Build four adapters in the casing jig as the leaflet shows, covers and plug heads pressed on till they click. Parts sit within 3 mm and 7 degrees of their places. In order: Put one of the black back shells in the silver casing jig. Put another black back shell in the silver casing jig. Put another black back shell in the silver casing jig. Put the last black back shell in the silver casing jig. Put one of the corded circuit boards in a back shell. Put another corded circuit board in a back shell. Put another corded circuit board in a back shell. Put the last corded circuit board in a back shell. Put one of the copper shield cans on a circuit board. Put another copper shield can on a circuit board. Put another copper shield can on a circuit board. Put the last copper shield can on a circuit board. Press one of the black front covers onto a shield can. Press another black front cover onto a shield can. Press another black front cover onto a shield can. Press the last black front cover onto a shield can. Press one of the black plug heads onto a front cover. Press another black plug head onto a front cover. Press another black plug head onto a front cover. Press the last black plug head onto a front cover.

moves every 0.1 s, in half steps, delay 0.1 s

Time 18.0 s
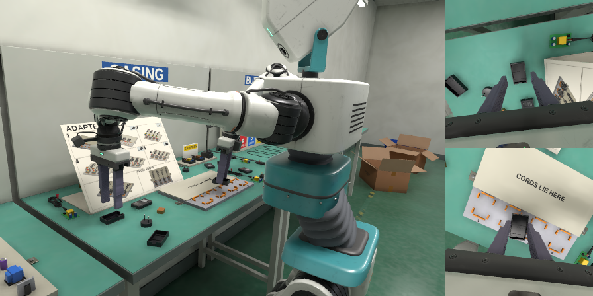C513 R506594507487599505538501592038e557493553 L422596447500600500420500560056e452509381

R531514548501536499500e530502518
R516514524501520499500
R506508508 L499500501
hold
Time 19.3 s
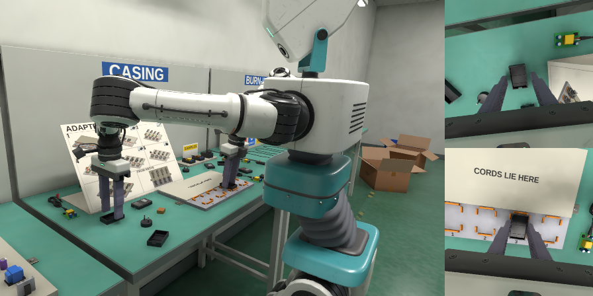C513 R512602516489599509560500580038e563496558 L422604447500600500420500560056e452513382

L500508500
hold
hold
hold
R500502500500500500518 L500500500500502500479
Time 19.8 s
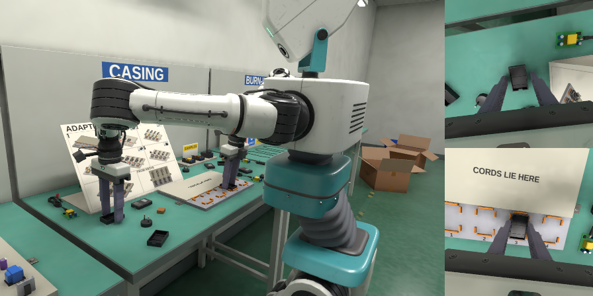C513 R512603516489599508560500580038e562497558 L422606447500600500420500560056e451514382

hold
hold
hold
hold
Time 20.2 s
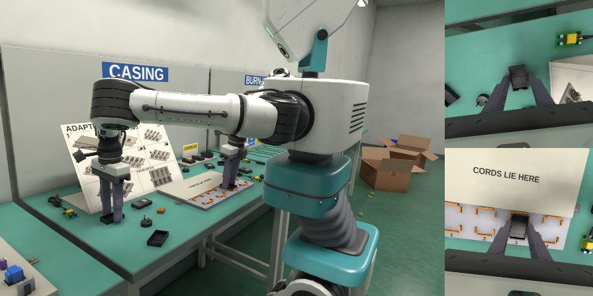C513 R512603516489599508560500580044e562497558 L422606447500600500421500561039e451514382

hold
R500488500 L500488500
R500470500 L501470501500498500500
R500456511500496500500 L513454507500490500500
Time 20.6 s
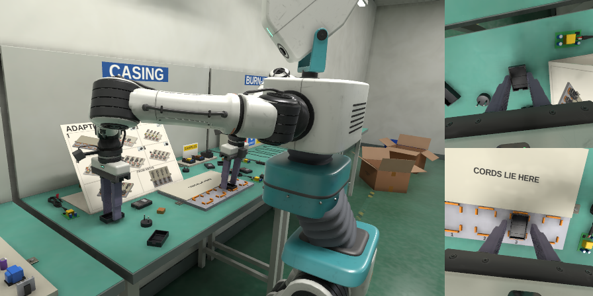C513 R512601516489599508560500580056e562496558 L422604447500600500421500561038e452514382

R499454530499492499500 L530442515500478500500e503468500
R498466559497486497500 L554450531500462500500
R496484592499480496500 L580474545499444499500
R497498615499474496500e561514526 L598494554499432499500
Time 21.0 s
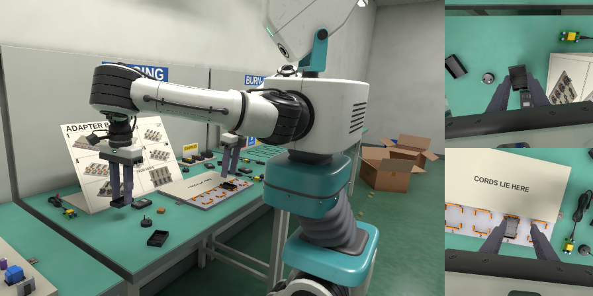C513 R511593525490599506553500585056e571493561 L431594452499600500409499542038e452508382

R495502624497470494500 L608500561500426500500
R494500629499470496500 L614502561501424499500
R495500630499470496500 L614500561501424499500e500482562
R495500630500468494500 L612500560501424499500e505480575
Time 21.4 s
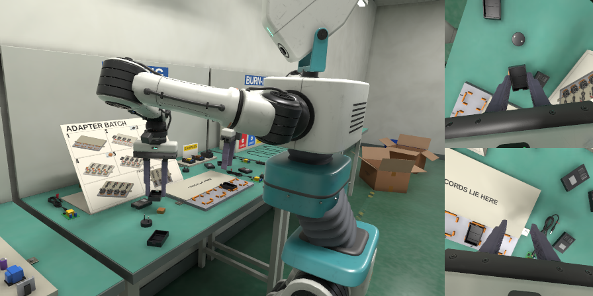C513 R510593552492600502534501594056e583498566 L454593465499600500401499488038e451505391

R495500630500468494500 L612500560501422499500e509482582
R495500630501470496500 L608500559501424499500e513486583
R495500630501470496500 L598502554501430499500e519490583
R494502626503470494500 L578506543501442499500
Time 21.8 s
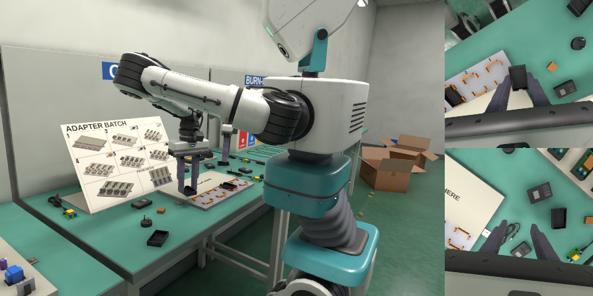C513 R509593581496600500512501599056e583503567 L478594478499600500422499437038e453501409

R494504617503472494500 L553514529501460499500
R495506593501476496500 L528514517500478497500
R496514564503484497500 L510508507
R496516535504490499500 L501502501500498500500
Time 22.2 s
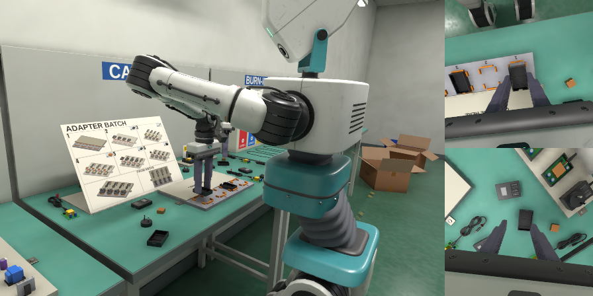C513 R509594603500600498494502600056e573511565 L488596484500600500440500420038e457501421

hold
hold
hold
hold
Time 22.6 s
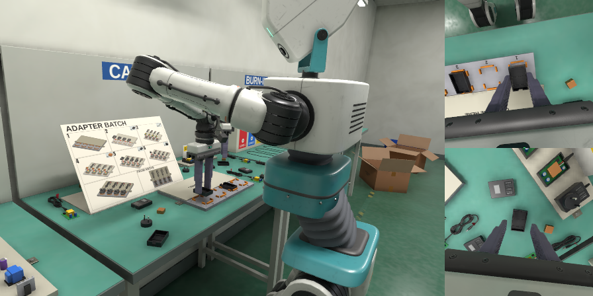C513 R508596606500600500490500600056e569514564 L488596483500600500441500419038e457501421

R499514501 L500514500
R497530500 L501528499
R497536500500498500500 L501528499
R497534500 L500520500
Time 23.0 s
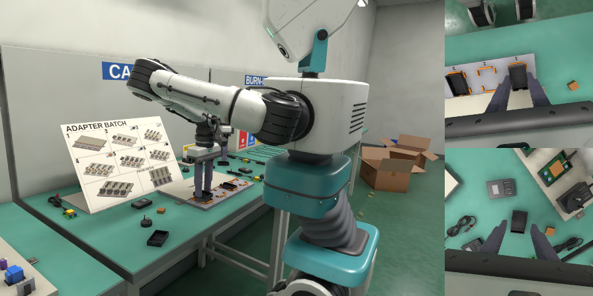C513 R508600606500600500490500600056e568515564 L488600483500600499441500419038e457503422

R500528500 L499514499
R500522500 L500512500
R500512500 L500508500
hold
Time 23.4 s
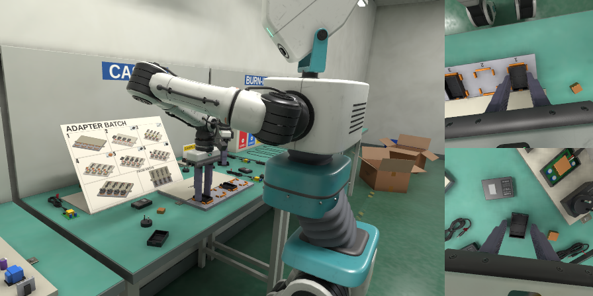C513 R508605606500600500490500599056e567519564 L488603483500600500441500419038e456505423

hold
hold
R500500500500500500478 L500502500501500499518
hold
hold
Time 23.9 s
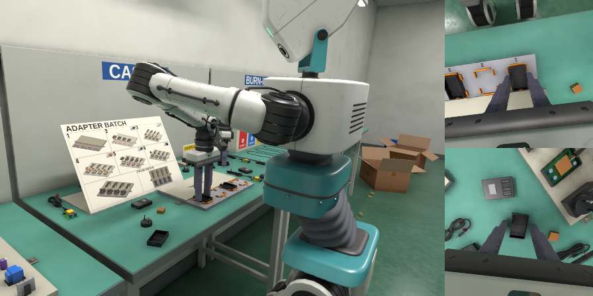C513 R508606606500600500490500599056e567519564 L488603483500600500441500419038e456505422

hold
hold
hold
R500490500 L500490500
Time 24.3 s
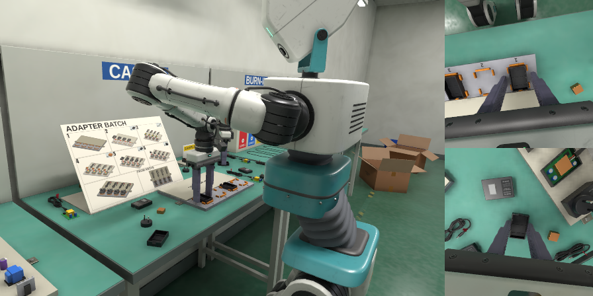C513 R508606606500600500490500599038e567519564 L488603483501600500441500419056e456505422

R500470500 L500474500
R501452487500504500500 L496460493500504500500
R507442467500510500500 L491452480499512501500
R514452438500518500500e550444515 L483460458500522500500
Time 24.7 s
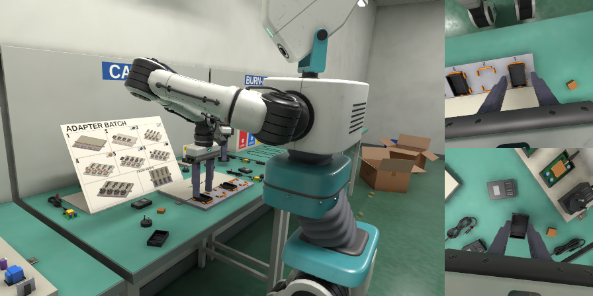C513 R508598604500600501492499600038e569515564 L487597482500600500439500421056e456502420

R521474408497526500500 L471482430500536500500
R525492387497532500500 L461498408500546500500e484496403
R526500377499534499500 L457500396500552500500e491498387
R527502373499536499500e538482504 L454500390499554501500
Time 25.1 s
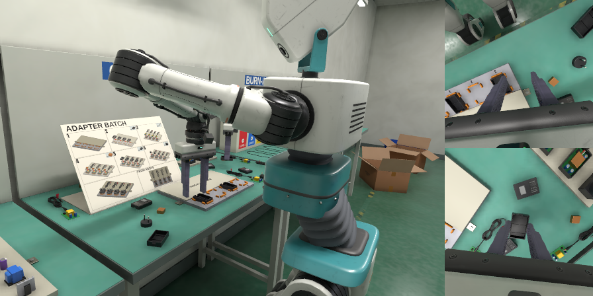C513 R513593584500600501512499599038e582505567 L481593466500600501419501442056e453499404

R527502373497536500500e534498505 L453500389499556501500
R525500373497534500500e518494501 L454500390497556500500
R526500371499534499500 L453500389497556500500
R526502377499534499500 L455502394499554501500
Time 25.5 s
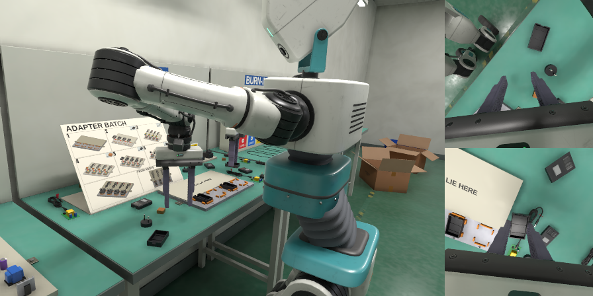C513 R518593556500600501538499593038e589502568 L471593442500600501402500480056e455502375

R523502388497532500500 L460504404499550501500
R519506409497528500500 L468508424497540500500
R512514439499520499500 L477516449497526500500
R507516467499510499500 L486516472497514500500
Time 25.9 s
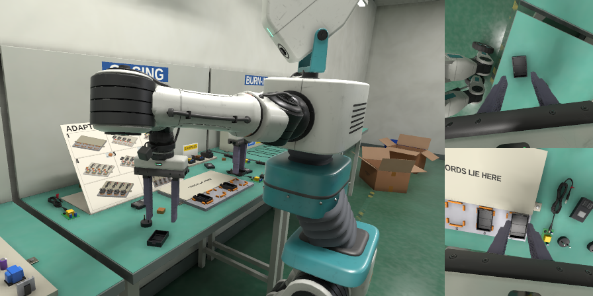C513 R523594534500600501557500582038e586499567 L463594423500600501401500513056e465510351

hold
hold
R500500500 L500500500
hold
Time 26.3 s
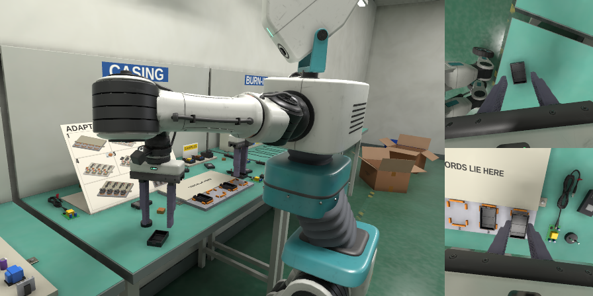C513 R524596532500600500559500581038e584499567 L462596421500600500401500517056e467512348

R499508499 L500508500
R499522499 L501522501
R499528499e489506500 L501532501
R500522500 L500534500e496520501
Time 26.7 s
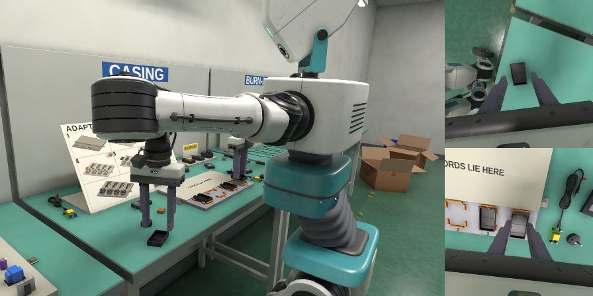C513 R524599532500600500559500581038e583501567 L462599421500600500401500517056e467512348

R500516500 L500530500
R500514500 L501526499
R499510501 L500516500
L500508500
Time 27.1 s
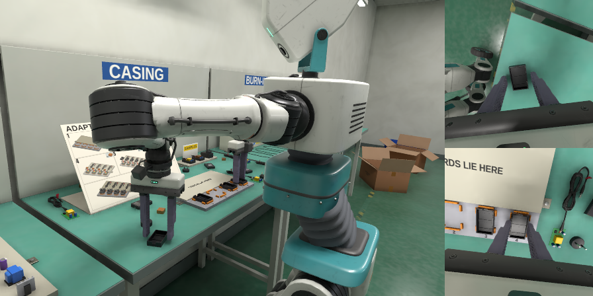C513 R523603532500600500559500581038e581502567 L462605421500600500401500517056e466515349

hold
hold
hold
R500502500500500500513 L500500500500502500478
hold
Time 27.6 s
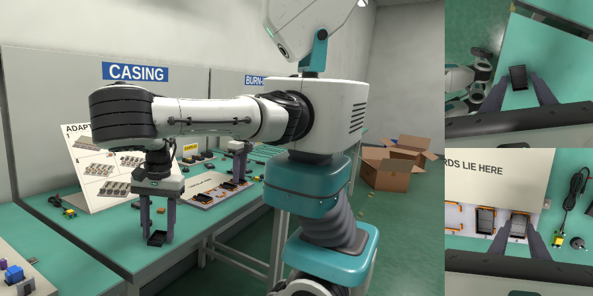C513 R523603532500600500559500581038e581502567 L462606421500600500401500517056e465516350

hold
hold
hold
hold
R500488500 L500488500
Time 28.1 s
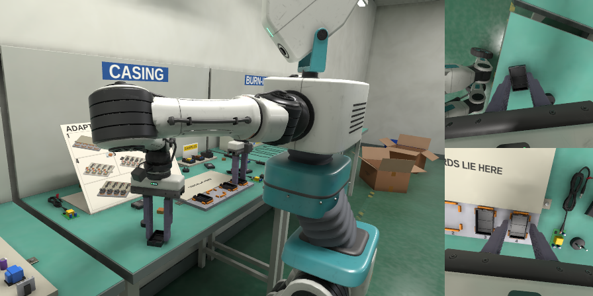C513 R523603532500600500559500581051e581502567 L462606421500600500402500517038e465516350

R500470500 L500468500
R507458507 L506452511500508500500
R521454521 L514444531500524500500
R541466541 L527452558500544500500
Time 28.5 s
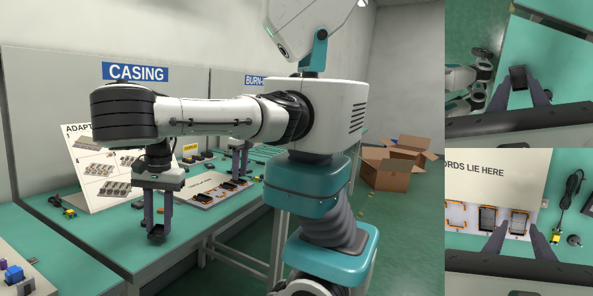C513 R524598532500600500559500581051e583500567 L463600422500600500402500520038e466515349

R561484563 L542476583500562500500
R578498580e620536509 L550494600500574500500e444466619
R587502588e632552500 L553500609500580500500e453470633
R590502591e629556486 L553500611501580499500e466480637
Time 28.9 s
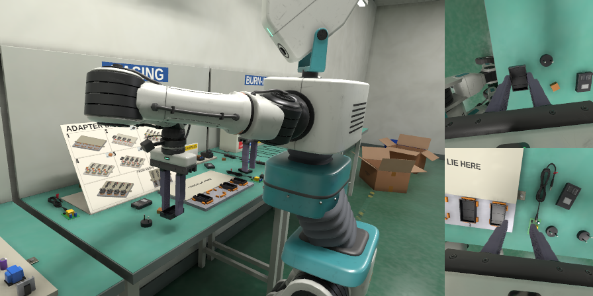C513 R536593545500600500559500581051e604503569 L471593438500600499419500559038e456508367

R590500591 L553502611501580499500e480492637
R591500593501498499500 L553500611501580499500e493494633
R590500594 L555500610501580499500e505498629
R591500593 L553500611503580500500e516502623
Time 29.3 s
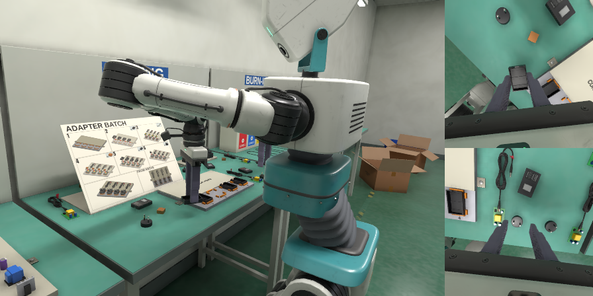C513 R556593565499600500558501581051e630514564 L482594462500600499468501595038e451505398

R591500593 L555500610503580500500
R586502590 L552500607503578500500
R578504583 L546500599501576499500
R564508566501498499500 L537506579500562500500
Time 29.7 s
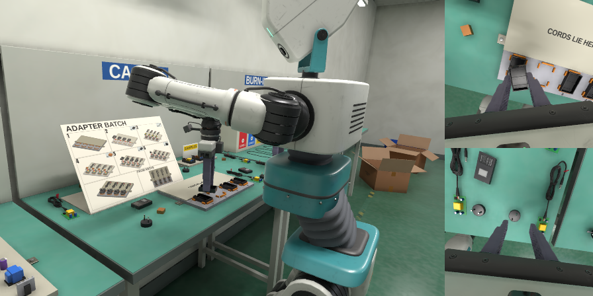C513 R575593585499600499558501581051e645521556 L494594486500600499527501596038e457507424

R543514545 L526514554501542501500
R523514525 L513514530503524500500
L503508511
hold
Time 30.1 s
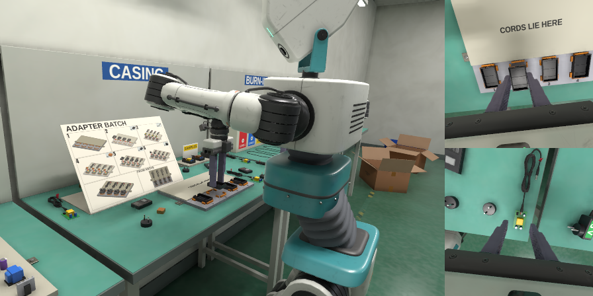C513 R586596595500600499557501582051e648523553 L500596499500600499558501581038e463510437

hold
hold
R497514500500502500500 L499516499
R497526500500504500500 L500530497
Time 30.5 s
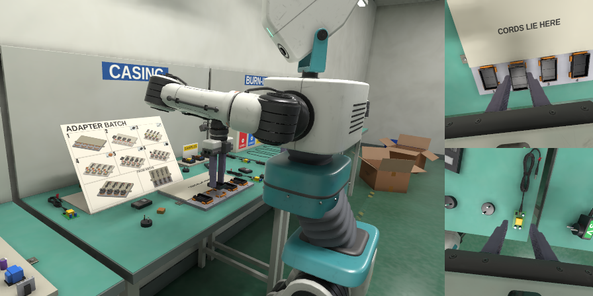C513 R586596595500600500558500582051e648523553 L500596499500600500559500581038e463511437

R499532501500504500500 L501528499
R500530500 L500518500
R500526500 L500514500
R500520500 L500512500
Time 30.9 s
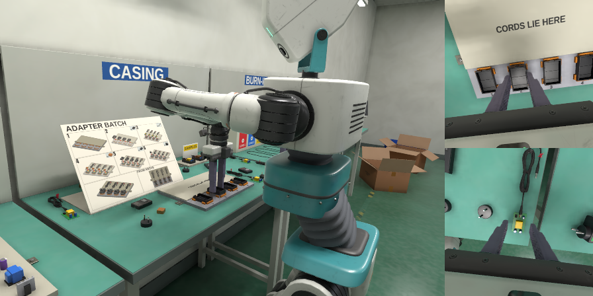C513 R586602595500600500559500580051e647522554 L500601499500600500559500581038e463513437

R500512500 L500508500
hold
hold
R500500500500500500461 L500502500500500500513
hold
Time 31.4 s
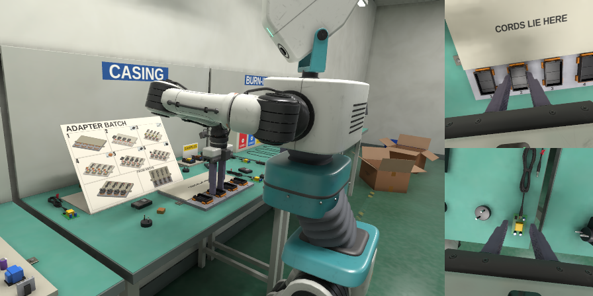C513 R586605595500600500559500580051e646522554 L500603499500600500559500581038e463514438

hold
hold
hold
hold
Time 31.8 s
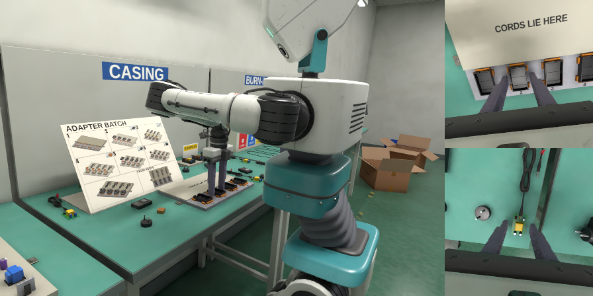C513 R586605595500600500559500580051e647522554 L500603499500600500559500581051e463514438

hold
hold
hold
hold
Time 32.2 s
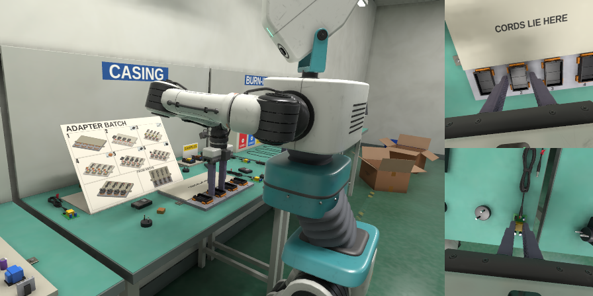C513 R586605595500600500559500580017e647522554 L500603499500600500559500581051e463514438

R500496500 L500498500
R500480500 L500482500
R500458500 L497464497
R499426499 L487456490501502501500
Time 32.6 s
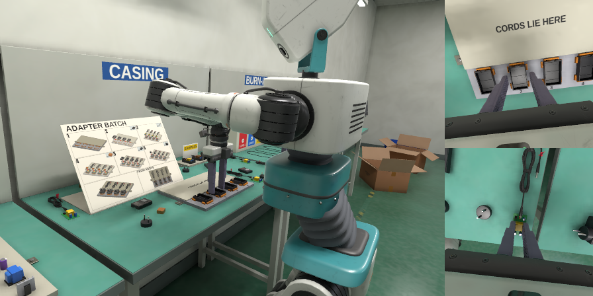C513 R586602595500600500559500580017e647522554 L500600499500600500559500581051e463514437

R499400499 L473456479
R500386500 L447472462501502501500e476472448
R499388499 L427490445500502503500e468484430
R490402493 L413500434501502504500e465492413
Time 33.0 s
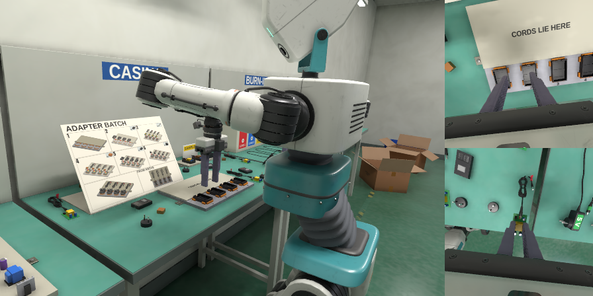C513 R586580595499600500559500580017e648522553 L492593493499600501560500580051e459508430

R479422487 L405502429503502503500
R462454476 L402500426503502503500
R446482466 L403500427501502504500
R425498454 L403500427501502504500
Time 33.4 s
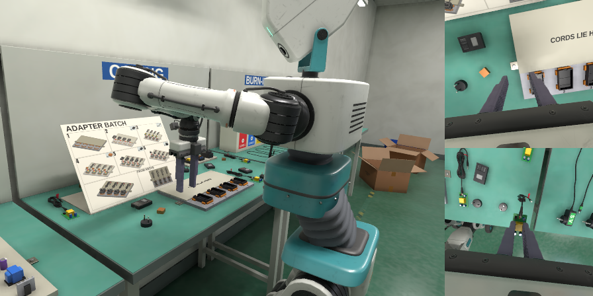C513 R579566591500600500559500580017e644519556 L471593477497600504561499579051e452507408

R409500444 L402500426501502504500
R398500436e439462530 L402500426501502504500e505500412
R392500433e428454530 L403500427501502504500
R392500433e420454527 L403500427501502504500
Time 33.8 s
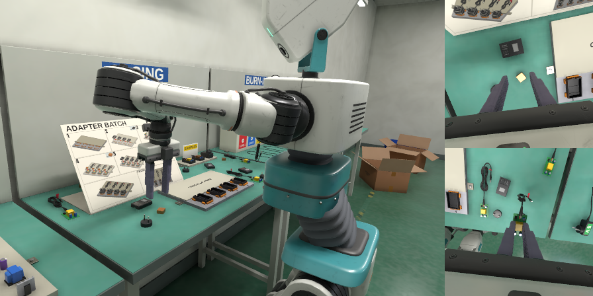C513 R559566579501600500559499580017e633513562 L450593461494600505563499578051e451508387

R391502432e410456523 L402500426501502504500
R391500432 L402502426501502504500
R391500432 L405500429501502504500
R391500432 L412500433501502504500
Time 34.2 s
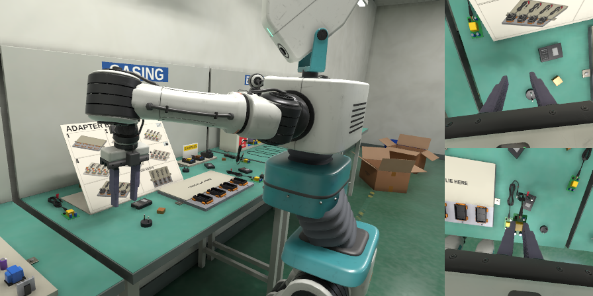C513 R536566564501600500559499580017e613503568 L429593445492599507564499577051e455510371

R393498434 L422500443501502504500
R405498443 L443500458501502504500
R419500451e418482484 L466500475
R439502462 L486500489
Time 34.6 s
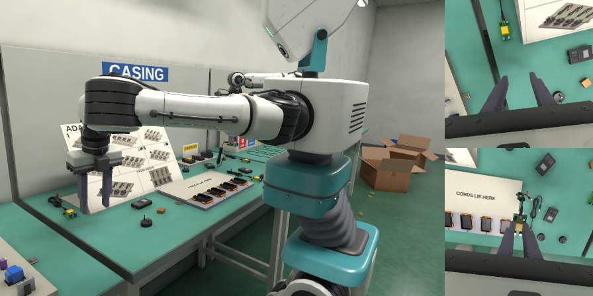C513 R514566550501600500559500580017e589497567 L414593434490599509565500576051e457513364

R459502473
R483512480
R506524480
R527544476
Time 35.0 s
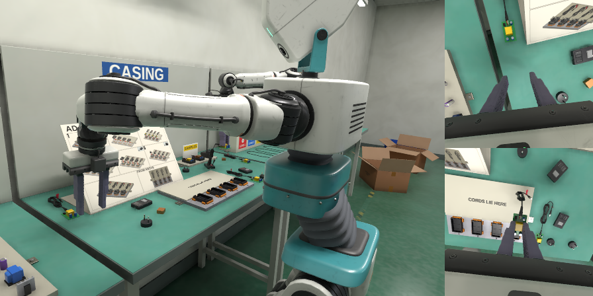C513 R507568544500600500559500580017e579496564 L413593433490599509565500576051e457513363

R539560471
R546570470
R548572466
R546570467
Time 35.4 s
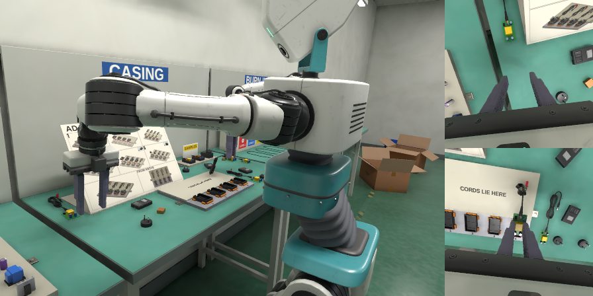C513 R515581538500600500559500580017e583500567 L413593433489599509565500576051e457513363

R541562470e513520507
R530544479e506510503
R518526487
R508512494 L500500500
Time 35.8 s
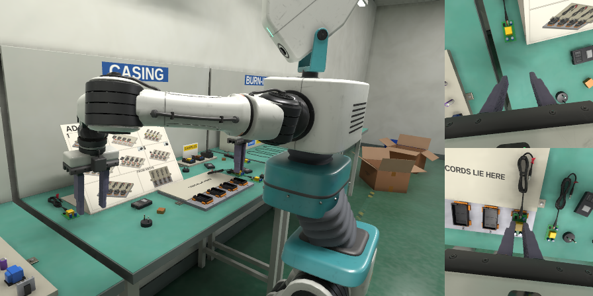C513 R523593532500600500559500580017e586505568 L413593433489599509565500576051e457513363

hold
hold
hold
hold
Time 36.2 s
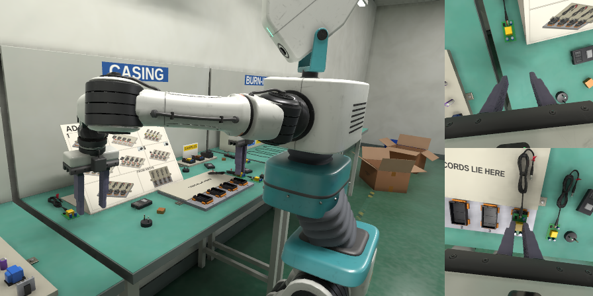C513 R524594532500600500559500580017e586505568 L413593433489599509565500576051e457513363

R497512500
R497522500500498500500
R500522500
R501514499
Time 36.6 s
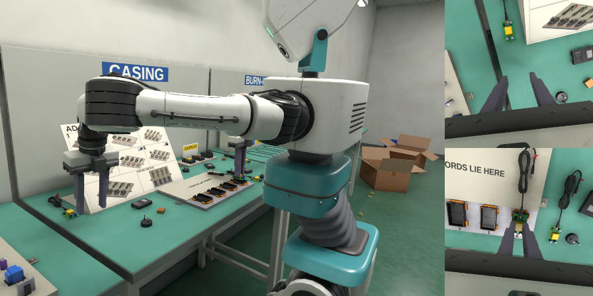C513 R523597532500600500559500581017e585507568 L413593433489599509565500576051e457513363

R500510500
R500510500
R500512500
R500514500
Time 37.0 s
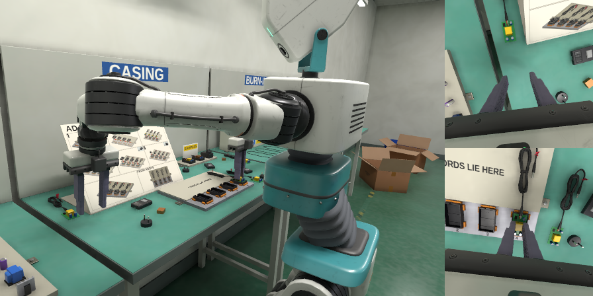C513 R523600532500600500559500581017e584508568 L413593433489599509565500576051e457513363

hold
R500502500
hold
hold
R500502500500500500518
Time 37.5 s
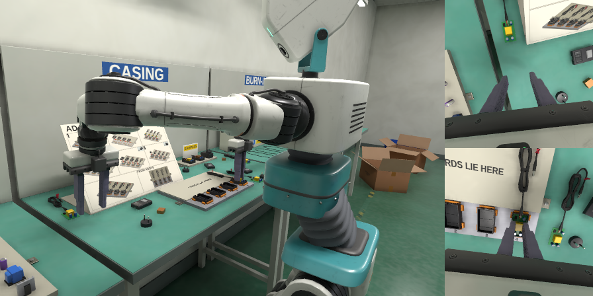C513 R523601532500600500559500581017e584509568 L413593433489599509565500576051e457513363

hold
hold
hold
hold
R500500500
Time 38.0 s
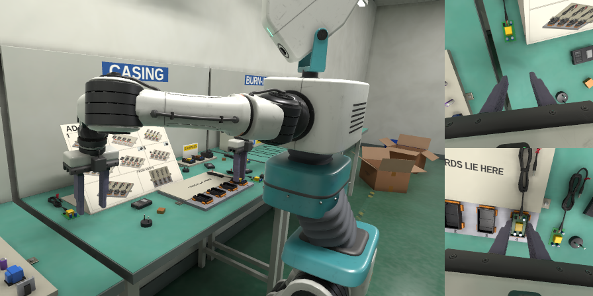C513 R523601532500600500559500581035e584509568 L413593433489599509565500576051e457513363

R500492500
R500476500
R506464506
R517462514
R536472529
